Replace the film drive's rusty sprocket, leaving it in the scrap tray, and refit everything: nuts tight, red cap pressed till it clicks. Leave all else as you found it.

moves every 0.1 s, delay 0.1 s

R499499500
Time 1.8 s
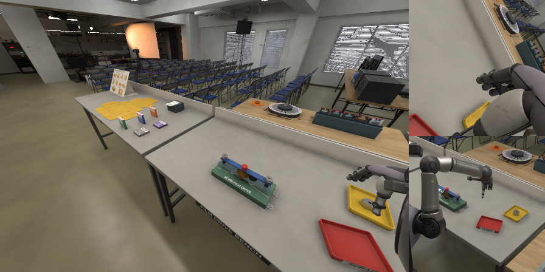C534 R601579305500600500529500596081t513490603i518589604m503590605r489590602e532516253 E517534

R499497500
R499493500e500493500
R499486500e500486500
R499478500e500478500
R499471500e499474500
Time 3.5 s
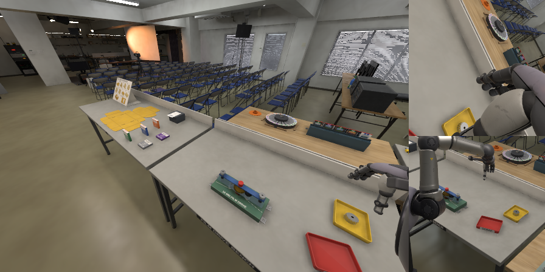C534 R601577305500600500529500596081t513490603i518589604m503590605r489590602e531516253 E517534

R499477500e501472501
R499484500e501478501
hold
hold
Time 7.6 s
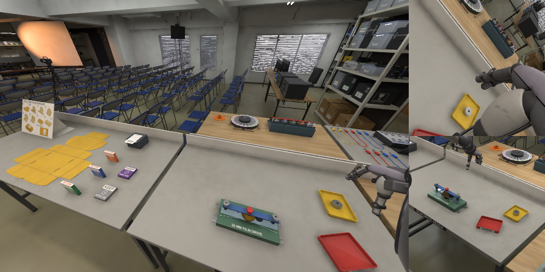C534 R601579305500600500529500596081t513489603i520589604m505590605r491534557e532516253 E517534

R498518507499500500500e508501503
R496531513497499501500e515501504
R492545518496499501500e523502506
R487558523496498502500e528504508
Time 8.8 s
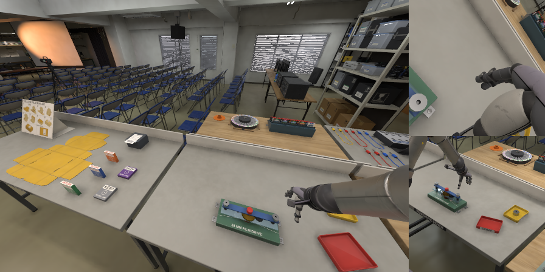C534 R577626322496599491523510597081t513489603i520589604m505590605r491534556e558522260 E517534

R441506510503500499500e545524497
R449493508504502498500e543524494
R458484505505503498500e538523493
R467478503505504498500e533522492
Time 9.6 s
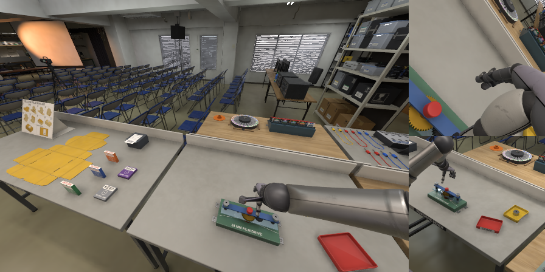C534 R549624326499600498527502596081t513489603i520589604m505590605r491534556e582536257 E517534

R497491499e507505497
Re503503499
R498498500
hold
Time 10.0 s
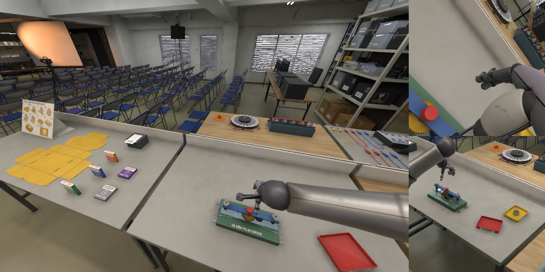C534 R548621326500600500530500595081t513489603i520589604m505590605r491534556e585539256 E517534

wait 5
R498499500
hold
hold
hold
E498502
E481516
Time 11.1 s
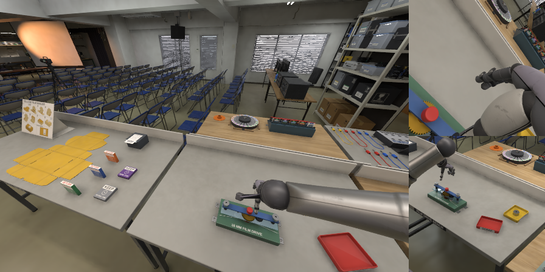C534 R547620326500600500530500595081t513489603i520589604m505590605r491534556e585539256 E517534

E453540
E426563
E413574
E422566
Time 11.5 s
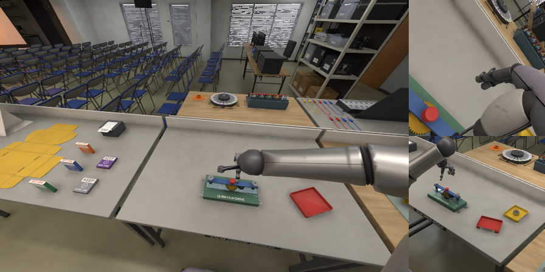C544 R527617336500600500510500600081t513489603i520589604m505590605r491534556e578535275 E505544

E450543
hold
hold
hold
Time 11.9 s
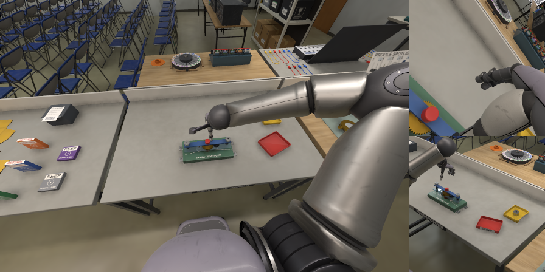C555 R503614342500600500488500599081t513489603i520589604m505590605r491534556e567532293 E492555

hold
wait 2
R496510501t500505501i500492501m500495500
R493523502t500512501i500485501m500488500
R493536503m500488500
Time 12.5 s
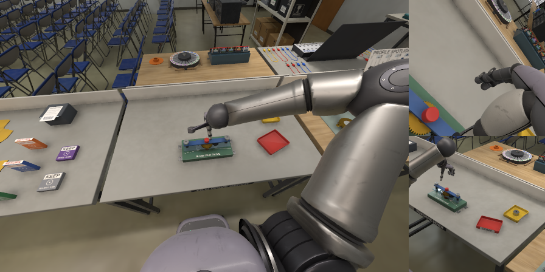C555 R502615343500600500487500599081t513492604i520584605m505587605r491534556e566532294 E492555

R495543502t500513500i500489500m500488500
R498544501500499500500t500512500i500489500m500488500
R499542499t500513500i500490500m500488500
R499535499t500506500i500495500m500493500
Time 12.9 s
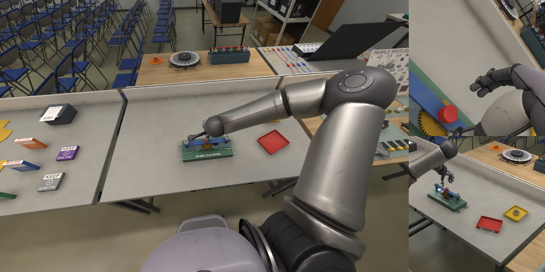C555 R501629343500600500487500599050t513508604i520568606m505571605r491534556e562538301 E492555

R499528499t500504500i500497500m500495500e497521512
R499517499t500499500m500499500
Rt501513498i500492499m500493498r500500499
Rt500502500i500499500m500498500r501500500
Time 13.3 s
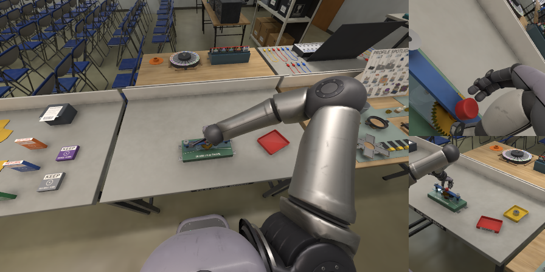C555 R501638343500600500486500599040t513512605i520564605m505565605r491534556e560545305 E492555

Rt500512498i500495499m500493499r500500499
R499500499t499496501i500503500m500502501r500500501
Ri500503500
hold
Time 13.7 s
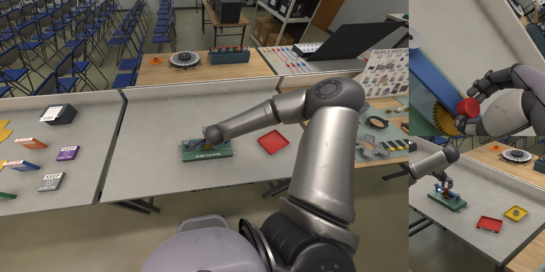C555 R501638343500600500486500599029t513519604i520561605m505561605r492534555e561546305 E492555

R499500500
Rt500506500i500496500m500495500r500500499
hold
Rt500506500i500496500m500495500
Rt500506500i500496500m500495500
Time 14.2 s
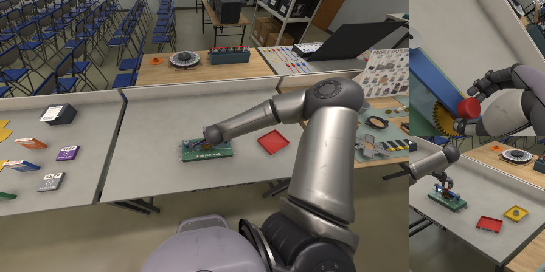C555 R501638343500600500486500599029t512519605i520561605m505560605r492534555e560546305 E492555

Rt500505500i500496500m500495500
Rt500500499i500496500m500495500
R499499500t500499499i500496500m500495500
Ri500496500m500499499
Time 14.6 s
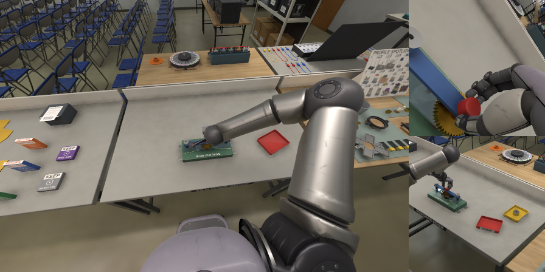C555 R501638343500600500486500599020t512523605i520556605m505555606r492534555e560546305 E492555

Ri500496500m500500499
Ri500496500
Ri500499500m500499500
Rt501511498i499496499m500495499r500500499
Rt502517495i499493497m500492497r500500497
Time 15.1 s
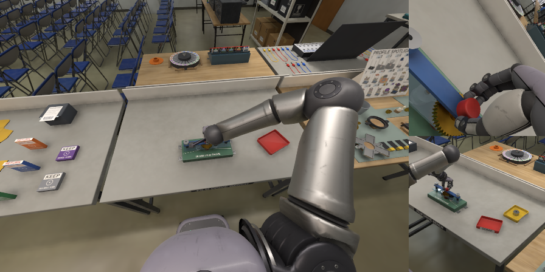C555 R501638343500600500486500599020t512521604i520553606m505554605r492534555e560546305 E492555

Rt502514497i499494498m500494498
R499498499t502516495i499492497m500493497
R499496499t502518495i498491497m499492497r500500498
R499494499t501518494m499491496r500500498
R499492499t502521493i498489496m499489496r500500498
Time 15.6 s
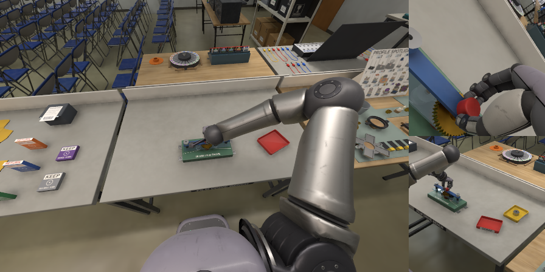C555 R501638343500600500486500599017t513523604i520552605m505553605r492534552e560546305 E492555

R499490500t502523491i498487495m500488494r500500498
R499489500t502526490i498486495m500487494r500500498
R499489498t502527489m500487494r500501498
R499493499r500501498
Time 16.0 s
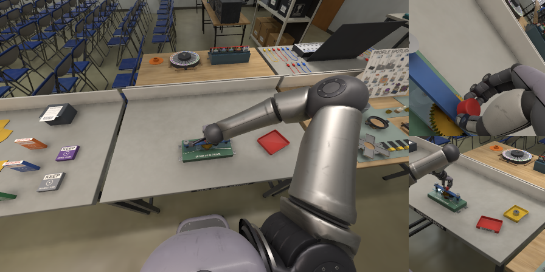C555 R501636343500600500487500599015t513524604i519551605m505552605r492534549e561544304 E492555

R499495499
hold
hold
Rm499486493r500501499
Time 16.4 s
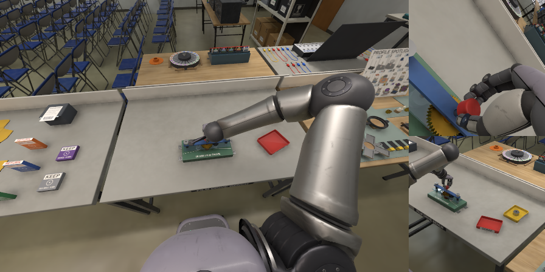C555 R501634343500600500486500599015t512524604i519551605m506552605r492535548e561543304 E492555

hold
hold
R487496505t502522492i499490497m498489495
R473493511t502519494i499492497m498490496
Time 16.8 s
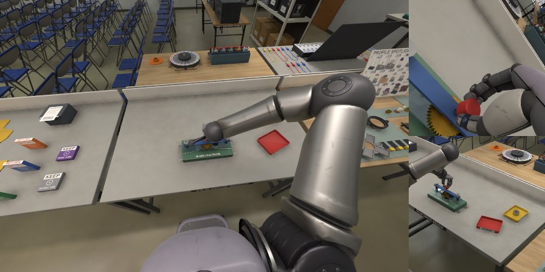C555 R501634343500600500486500599015t512524604i519551605m506552605r492536547e561543304 E492555

R456493517t502516495m499491496
R446495522t501515496i499493498m500492497
R440497524t501514496i499494498e449511514
R439499525t501513496i499495498
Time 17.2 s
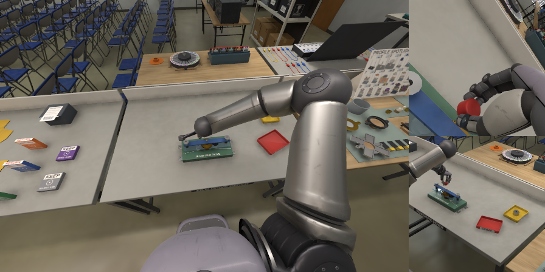C555 R490632348500600500487500599016t512523604i520551605m505552605r492536547e550542307 E492555

R440505524m500493497
R441513523t501512497
R446526521i499495499
R453537518
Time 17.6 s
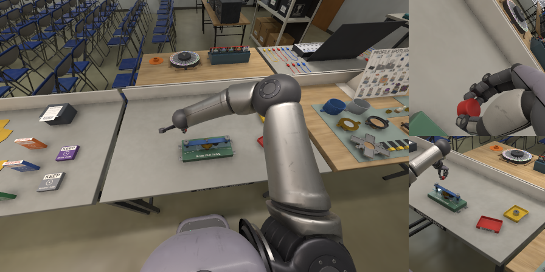C555 R471633357501600499487501599016t512523604i520551605m505552605r492536547e533548311 E492555

R465547513t502512497
R475553509
R486551505
R492544502
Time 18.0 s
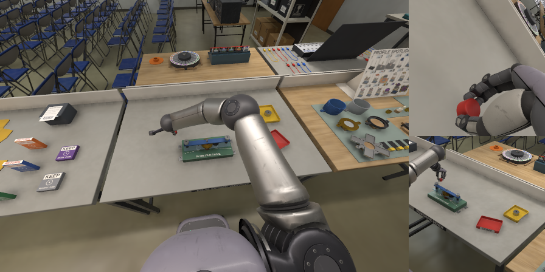C555 R457647362500600499487501599016t512523604i520551605m505552605r492536547e519563312 E492555

R497528501
Rt501509498i500497499m500495498
R500505500t500503499i500499499m500498499
Rt500499500i500501500m500501500
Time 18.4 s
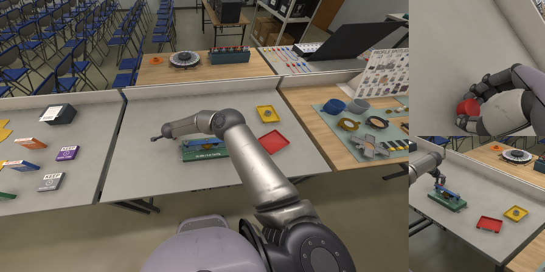C555 R455659362500600500486500599017t512523604i520551605m505552605r492536547e515572311 E492555

R500500499t500498500i500502500m500502500
Rt500497500i500503500m500503500
Rt500496500i500505500m500504500
Rt500495500i500508500m500507500r500499504
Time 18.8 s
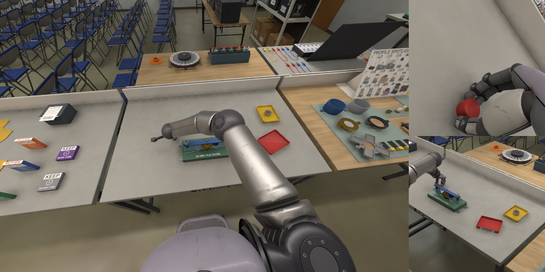C555 R455659363500600500486500599021t512520604i520553605m505555605r492536547e514572311 E492555

Rt500498500r500498505
Rr500498507
hold
Rr500500504
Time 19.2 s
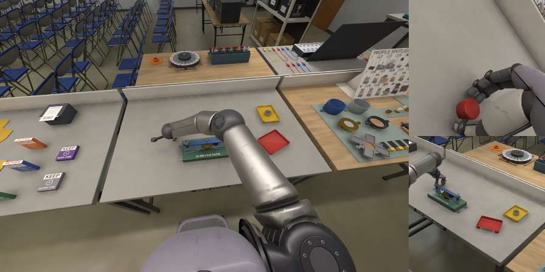C555 R455659363500600500486500599032t512517604i520561605m505561605r492534552e515572311 E492555

hold
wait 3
R501499499
hold
hold
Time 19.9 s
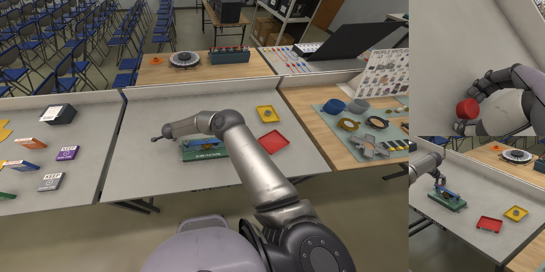C555 R456659363500600500486500599032t512517604i520561605m505561605r492534555e515572311 E492555

hold
hold
R500490499t500499500i500501500m500501500
R500480499500503500500
R500469499501520500500
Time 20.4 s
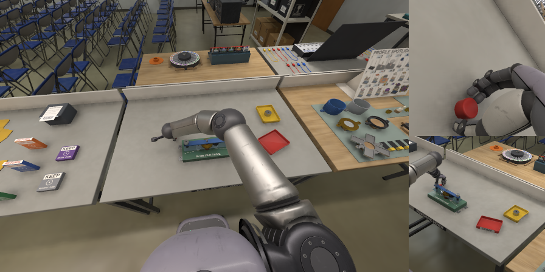C555 R456658363500600500487500599032t512517604i520562605m506562606r492534555e515572311 E492555

R501463497500538500500
R501459496500553500500
R504459493500559500500
R507460489500561500500
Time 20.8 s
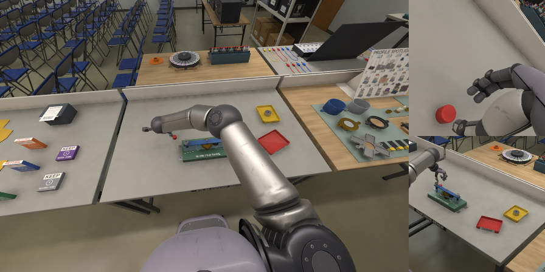C555 R456646362500600500528500596033t512516604i520562605m506562606r492534555e511567310 E492555

R511462485500562500500
R515467480500562500500
R519473475500562500500
R523481472499562499500
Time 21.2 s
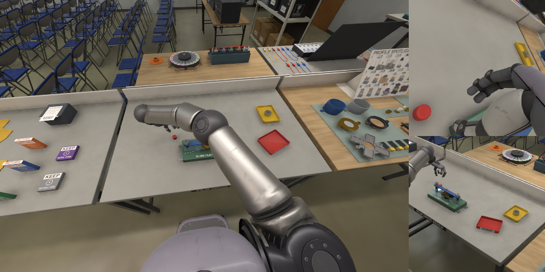C555 R460634358499600501583501555034t512516604i520562605m506562606r492534555e502567305 E492555

R526488470499562499500
R528495469499562499500
R529499468500562499500
R529501469500561499500
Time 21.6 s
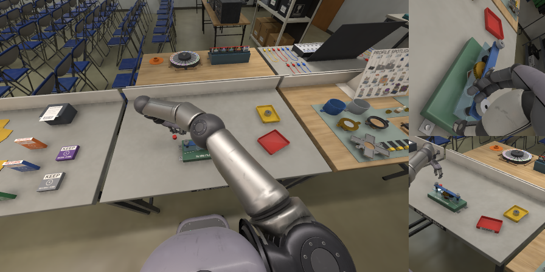C555 R468631349499600500599501488034t512516604i520562605m506562606r492534555e501570305 E492555

R527503471500560500500
R520504479499561500500
R511505488499562500500
R504505495499563500500
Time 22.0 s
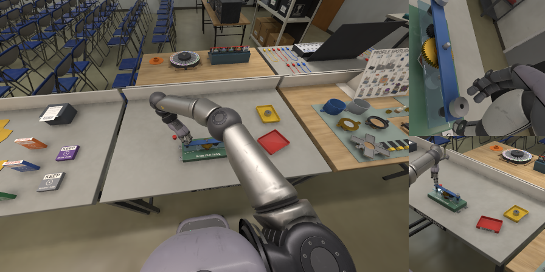C555 R476632340499600501570501428034t512516604i520562605m506562606r492534555e512570310 E492555

R501505498499563500500
R500505499500563500500
R501504499500564500500
R501504499499564500500
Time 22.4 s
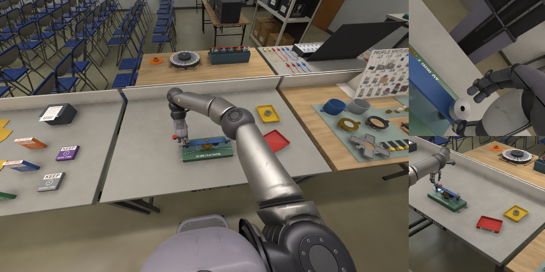C555 R476634340500600501506501400034t512516604i520562605m506562606r492534555e522573313 E492555

R500503499499564501500
R500503499499563501500
R500503498500563501500
R500504498500564500500
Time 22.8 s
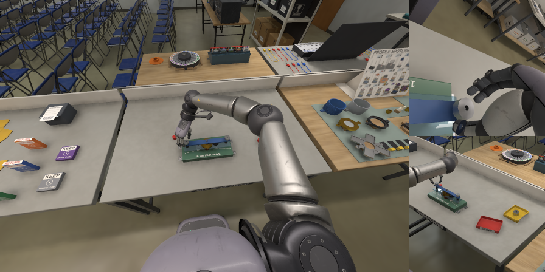C555 R476635340500600501439501421034t512516604i520562605m506562606r492534555e540571315 E492555

R499504498500560501500
R499502498499544502500
hold
hold
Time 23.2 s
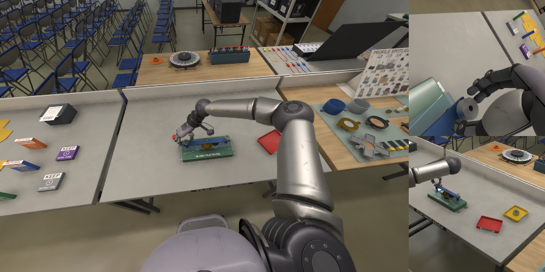C555 R476636340500600501404500470034t512516604i520562605m506562606r492534555e555566312 E492555

R498499500500503500500
hold
R499499499
hold
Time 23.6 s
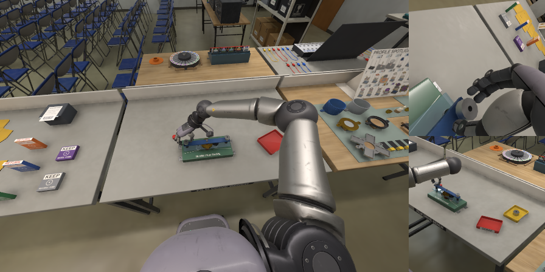C555 R476636340500600500403500475034t512516604i520562605m506562606r492534555e556565312 E492555

hold
R500500500500499499500
Rt501505500i500495500m500494500
hold
Rt500505500i500495500m500494500
Rt500504500i500495500m500494500
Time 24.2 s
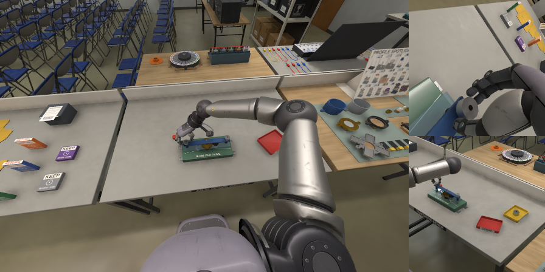C555 R476637340500600500403500475027t513519604i520559605m506558606r492534555e556565312 E492555

Rt500504500i500495500m500494500
Rt500499500i500495500m500499500
R500499499t500504499i499498499m500497498
Rt501514496i499494498m499493496r500500498
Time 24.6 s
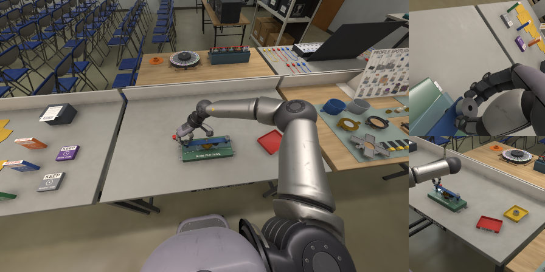C555 R476637340501600500403501474021t512521605i520554606m506555606r492534555e556565312 E492555

Rt502523492i498491496m499488495
Rt502518495i499492498m499491497r500500497
R500499499500488500500i499491498m500490497
R499499499500466500500r500500498
R499499499500445500500i498491497m500490496r500500498
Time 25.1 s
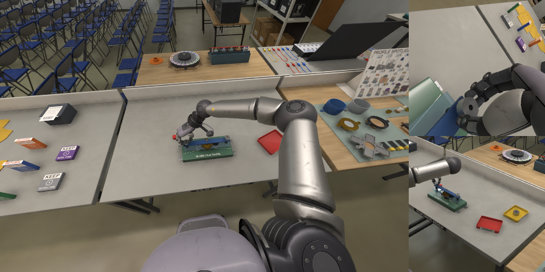C555 R477637340501600500404501472018t512524604i520554605m505554606r492534553e556565312 E492555

R499499499500433500500r500500498
R500499499499429500500
R500499499499428500500t500519494i499489497m500490496r500500498
R500499499499427500500t500521492i499488496m500489495r500500498
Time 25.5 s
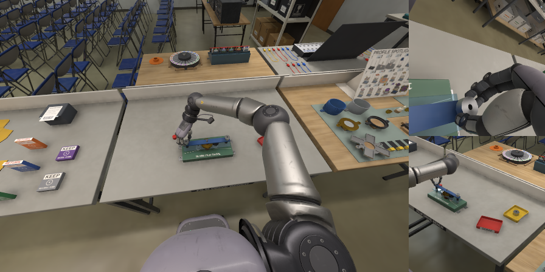C555 R476637340501600501442501419018t514524604i520555605m505553605r492534551e541572315 E492555

R500499499499427500500t501523491i498486495m500488494
R500499498499427499500t501523491r500501498
R500498499500427499500
R500498499500427499500i498487496m499488495
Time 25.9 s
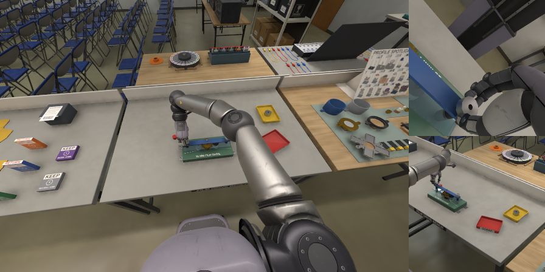C555 R477637340500600501520501402017t513524604i520554605m506553605r492534548e520575313 E492555

R500498499500427499500
R500498500499428499500r500501499
R500499500499428499500
R500499499499427499500e511468501
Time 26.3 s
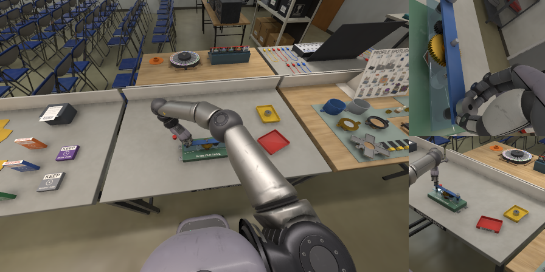C555 R477637340500600501585500448017t513524604i520554605m505553605r492535547e513571311 E492555

R500499499499427500500
R500499500499427500500
R500498500499428500500
R500498500500428500500
